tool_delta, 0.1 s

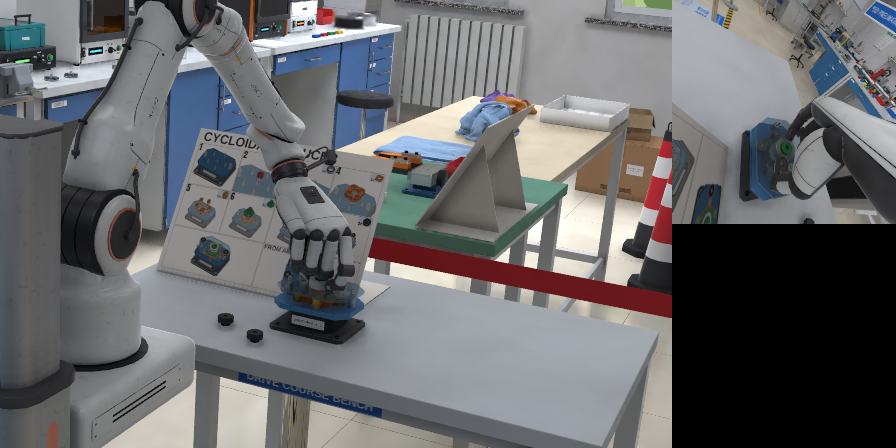R 18 641 1850, 0 100 -2, 58 -2 -81, 20, tips 24 39 154, 24 95 156, 9 64 89, -15 61 79, -31 60 72. Base. Camera 1565, 2 27 96, 100 -7 0

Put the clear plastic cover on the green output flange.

R499500500500500500501t500499500i500501500m500500500r500500500l501499501 B500500500
